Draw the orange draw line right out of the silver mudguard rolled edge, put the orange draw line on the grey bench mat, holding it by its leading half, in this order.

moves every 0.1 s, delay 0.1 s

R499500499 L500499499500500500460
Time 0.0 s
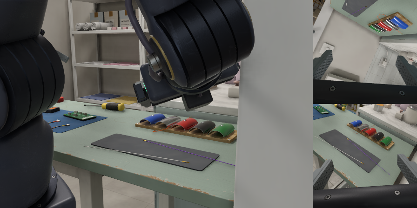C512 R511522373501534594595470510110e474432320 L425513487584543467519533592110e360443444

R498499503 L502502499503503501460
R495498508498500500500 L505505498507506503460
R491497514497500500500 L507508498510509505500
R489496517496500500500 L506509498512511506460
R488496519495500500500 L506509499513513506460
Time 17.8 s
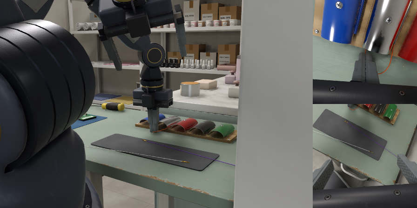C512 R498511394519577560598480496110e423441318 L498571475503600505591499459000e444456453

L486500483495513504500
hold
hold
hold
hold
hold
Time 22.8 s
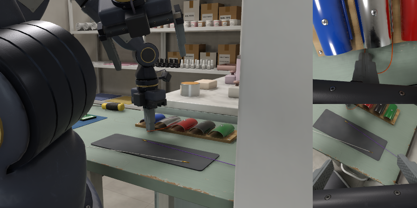C512 R497511394519577560598479496110e422442318 L495571476505600504569499428000e438457457

L491501479494481505500
L493501478495482505500
L495501478495482505500
L497501478494482505500
L499501477494482504500
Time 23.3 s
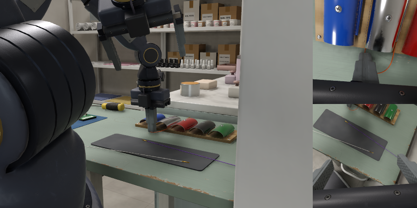C512 R497511394519578560598479496110e422442318 L497571476504600506590499456000e442456454

L500501478494482503500
L502500477494482503500
L503500477494482503500
L504501477494483502500
L506500476494482501500
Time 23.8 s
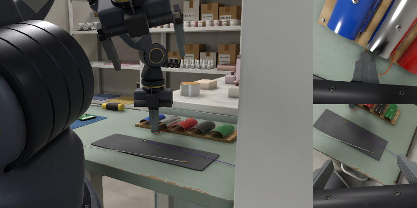C512 R497511394519578560598479496110e423442318 L498571475501600506599499489000e447456450

L507500476493482501500
L508500475493482500500
L508500477494482500500
L508501479495482500500
L508501480495483500500
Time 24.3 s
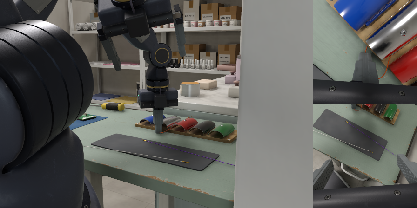C512 R497511394519577560598479496110e423442318 L501571473500600505597498522000e451456447

L507500480494489500500e503504503
hold
hold
hold
L504500481495500499500
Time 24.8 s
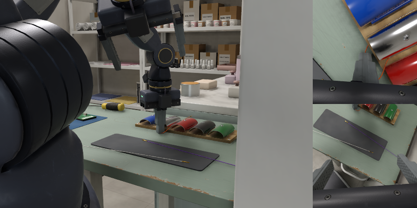C512 R497511394519577560598479496110e423441319 L503571472499600505593499538000e453456446

L503500481495503499500
L500500481495510500500
L498500480495515500500
L496500480494516500500
L495500480494516500500
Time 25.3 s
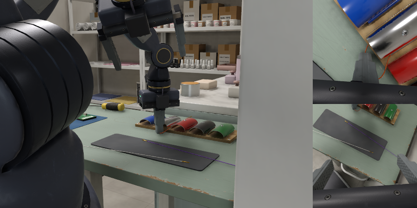C512 R497511394519577560598479496110e423441319 L502571472500600505597499524000e452456447

L494500480495516501500
L493500480495517501500
L492501480494517501500
L490501480494517502500
L488501481495517502500
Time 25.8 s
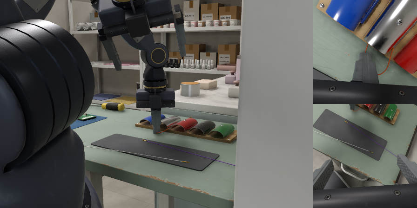C512 R498511394519577560598479496110e423441318 L500571472502600505600498494000e448455449

L486501483495518503500
L484501484494519503500
L483501484494518504500
L484500490496518503500
L490501497498514502500
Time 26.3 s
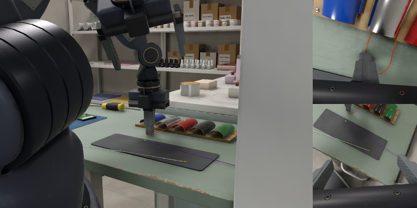C512 R497511393519577561598479496110e423441318 L494571468501600502593500462000e443454452

L496501500498508501500
hold
hold
hold
L499500499500499500520
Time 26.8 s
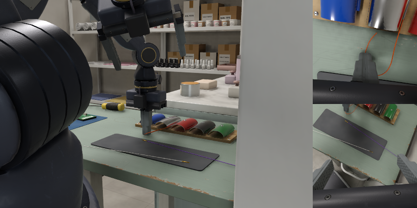C512 R497511393519577560598479496110e423441319 L492571468500600500588500453000e441455454

hold
hold
hold
hold
L499499499
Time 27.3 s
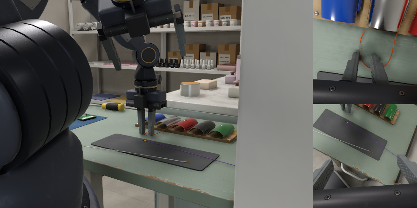C512 R497511394519577560598479496110e423441319 L493571468500600500589500454020e441455454

L499496499
L499492499
L500486499
L500484499
L500489499
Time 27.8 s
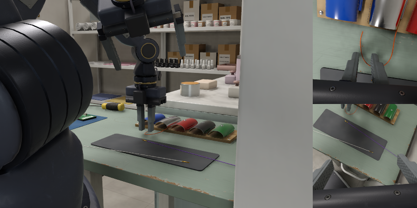C512 R497511394519577560598479496110e423441319 L492567468500600500589500454020e440453453

hold
hold
L504489504503501498497
L510479509505502497497
L519476516508502495500
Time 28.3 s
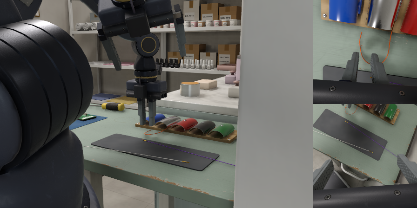C512 R497511394519577560598479496110e423441319 L494563470502600503588500453020e438451451

L527479522511502494500e503498495
L533484528513502493500
L537489532514503491500
L537495534515503491500
L534501533514503492500
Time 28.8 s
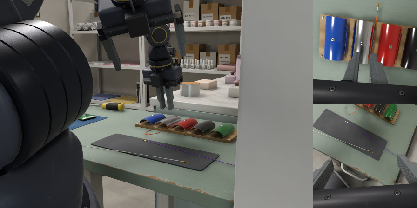C512 R497511394519577560598479496110e423441319 L510554484515596523586499449017e441451449

L530504531511503493500
L525506527508502495500
L518507522505501497500
L512507516
L506504509
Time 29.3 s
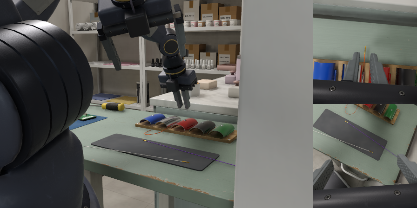C512 R497511394519577560598479496110e423441319 L523557499524590536584500446017e451458450

hold
hold
hold
L498507497500500500497
L498514496
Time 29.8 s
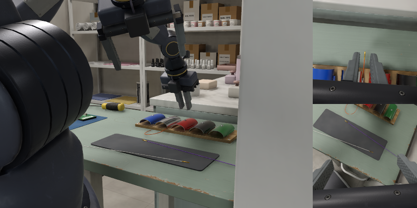C512 R497511394519577560598479496110e423441319 L524558500524590537584500446017e452460451

L498518496
L498516496
L498514497
L498511498
L499505499
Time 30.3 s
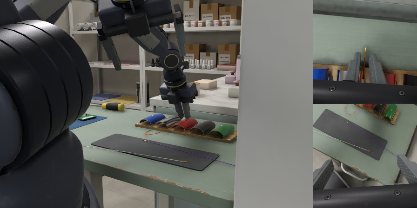C512 R497511394519577560598479496110e423441319 L524567499524590536584500446014e456463451

hold
hold
L500499499501500500495
hold
L499499499500500500500
L499499499
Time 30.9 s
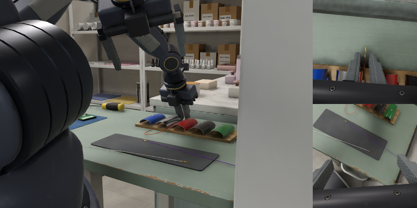C512 R497511394519577560598479496110e423441319 L524568499524590537584500446014e457464451

L499499499500500500497
hold
L500499499500500500497
hold
hold
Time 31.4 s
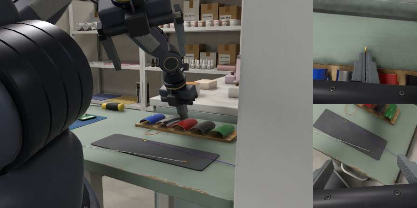C512 R497511394519577560598479496110e423441319 L524568499524590537584500446000e457464451

hold
hold
hold
hold
hold
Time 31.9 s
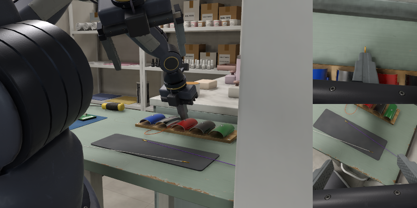C512 R497511394519577560598479496110e423441319 L524568499524590537584500446000e457464451

L500498500
L502496504503500498500
L505493508506500496500
L508490510507500495500
L509488512508500495500e506498492
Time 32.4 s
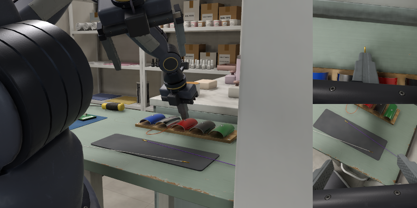C512 R497511394519577560598479496110e423441319 L525567501526588540584500446000e458463450

L509488514509500494500
L508488514509500494500
L508489512508500495500
L508489511506500496500
L505493507
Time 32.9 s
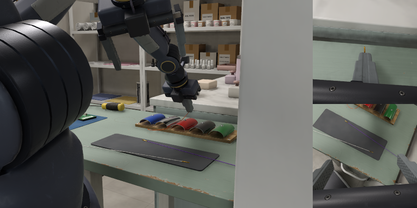C512 R497511394519577560598479496110e423441319 L529562508534578553584500446000e463463444

L501497503
hold
hold
hold
hold
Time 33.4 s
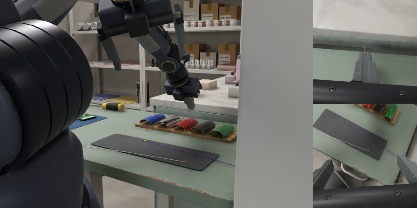C512 R497511394519577560598479496110e423441319 L531560510536576555584500446000e463463443

hold
hold
hold
hold
hold
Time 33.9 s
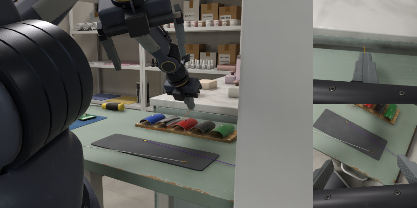C512 R497511394519577560598479496110e423441319 L531560510535576555584500446000e464463443

hold
hold
hold
hold
hold
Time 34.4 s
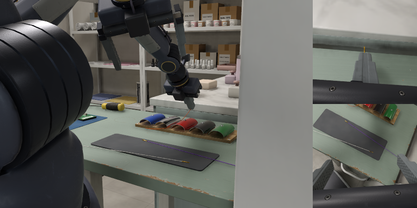C512 R497511394519577560598479496110e423441319 L531560510535576555584500446000e464463443

hold
L503496504502499499500
L506492510503499498500
L509491513504500497500
L509490514504500497500
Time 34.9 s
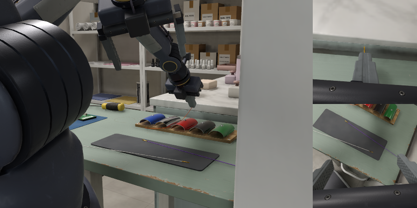C512 R497511394519577560598479496110e423441319 L532558513536574557584500446000e464464443

L510490514504500497500
L510490516504500497500
L509492514504500498500
L508491513504500498500
L506493509
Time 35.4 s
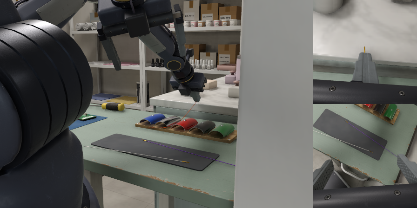C512 R497511394519577560598479496110e423441319 L537555520539569561584500446000e466467444

hold
L501496502
hold
hold
hold
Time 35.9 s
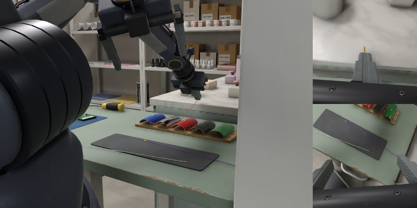C512 R497511394519577560598479496110e423441319 L538554521539568562584500446000e466468444

hold
hold
hold
hold
hold
hold
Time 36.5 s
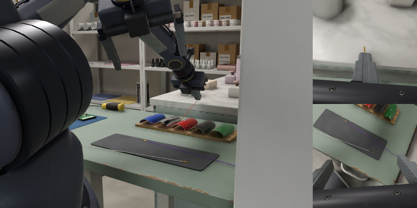C512 R497511394519577560598479496110e423441319 L538554521539568562584500446000e466468444

hold
hold
hold
hold
hold
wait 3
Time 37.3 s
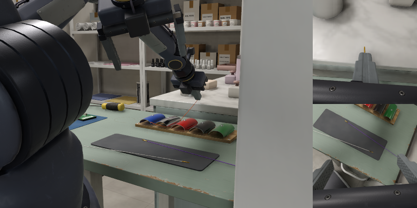C512 R497511394519577560598479496110e423441319 L538554521539568562584500446000e466468444

hold
hold
hold
hold
hold
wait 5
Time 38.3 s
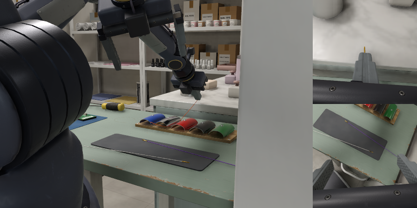C512 R497511394519577560598479496110e423441319 L538554521539568562584500446000e466468444

hold
hold
hold
hold
hold
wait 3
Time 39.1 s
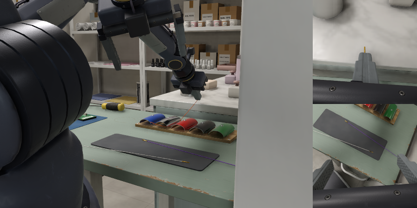C512 R497511394519577560598479496110e423441319 L538554521539568562584500446000e466468444

hold
hold
hold
hold
hold
hold
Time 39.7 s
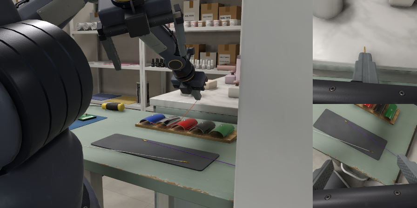C512 R497511394519577560598479496110e423441319 L538554521539568562584500446000e466468444

hold
hold
hold
hold
hold
hold
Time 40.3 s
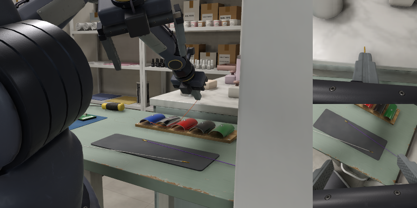C512 R497511394519577560598479496110e423441319 L538554521539568562584500446000e466468444

hold
hold
hold
L503497504
L505498507
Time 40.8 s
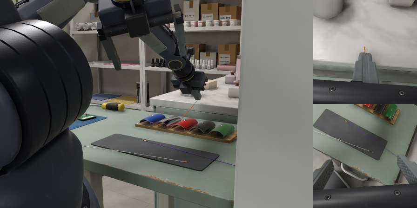C512 R497511394519577560598479496110e423441319 L538554521539568562584500446000e466468444

L506498509
L505498508502500499500
hold
hold
hold
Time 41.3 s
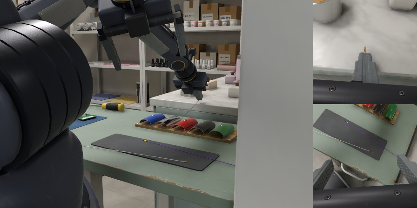C512 R497511394519577561598479496110e423441319 L540554524539568562584501446000e467470447

hold
hold
hold
hold
hold
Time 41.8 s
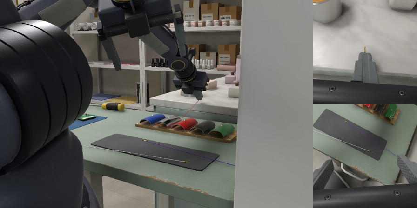C512 R497511394519577560598479496110e423441319 L540554524539568562584501446000e467470447

hold
hold
hold
hold
hold
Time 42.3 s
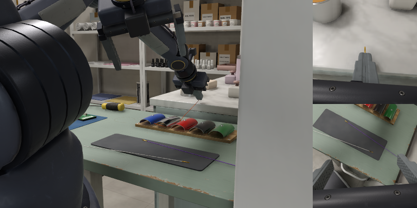C512 R497511394519577560598479496110e423441319 L540554524539568562584501446000e467470447

hold
hold
hold
hold
hold
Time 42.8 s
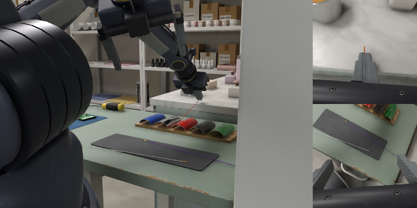C512 R497511394519577560598479496110e423441319 L540554524539568562584501446000e467470447

hold
hold
hold
hold
hold
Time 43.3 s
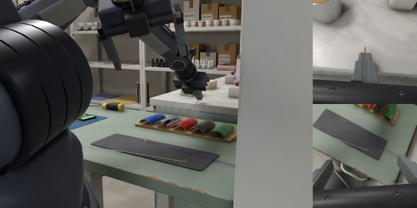C512 R497511394519577560598479496110e423441319 L540554524539568562584501446000e467470447

hold
hold
L505495508502500498500
L508494512
L508495514503500498500
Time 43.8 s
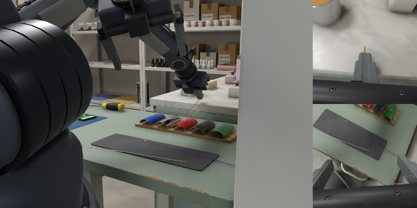C512 R497511393519577561598479496110e423441319 L541554526540567563584500446000e467471447

L508495513
L505497508502500498500
hold
hold
hold
